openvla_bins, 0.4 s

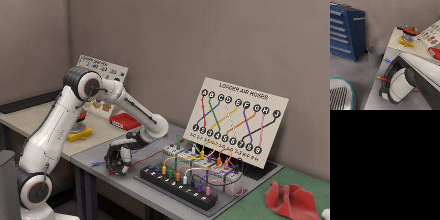R -214 267 1752, -29 95 10, -69 -28 67, 0, tips 25 51 155, 26 82 157, 9 62 105, -14 57 94, -31 55 84. Base. Camera 890, 2 -93 -36

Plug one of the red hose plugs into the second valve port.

128 128 128 128 128 128 1 130 145 118 132 112 117 128 128 122 128 128 123 128 129 123 128 128 128
